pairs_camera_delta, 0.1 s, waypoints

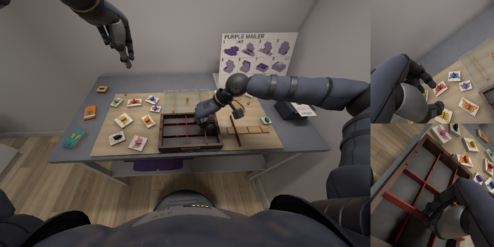R 84 7 558, 9 58 81, -99 9 5, 0, tips 14 39 124, 23 52 125, 6 52 125, -10 43 56, -22 42 51. L -156 -181 346, 0 58 81, 7 81 -58, 14, tips 15 -26 124, 15 -66 126, 6 -44 74, -10 -40 66, -21 -39 60. Base. Camera 524, 0 -58 -81

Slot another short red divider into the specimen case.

R: position x=+4 y=+4 z=+7 rotation rx=-0.7 ry=-6.0 rz=+5.2 thumb thumb_x=+3 thumb_y=+16 thumb_z=-7 index index_x=-2 index_y=-8 index_z=-4 middle middle_x=+0 middle_y=-8 middle_z=-4 ring ring_x=+0 ring_y=+0 ring_z=+0 little little_x=+1 little_y=-1 little_z=+1 | L: position x=+0 y=+0 z=+0 grip=+1 thumb thumb_x=+0 thumb_y=+0 thumb_z=+0 index index_x=+0 index_y=+0 index_z=+0 middle middle_x=+0 middle_y=+0 middle_z=-1 ring ring_x=+0 ring_y=+1 ring_z=+0 little little_x=+1 little_y=+0 little_z=+0 | base forward=+0 left=+0 turn_left=+0.0
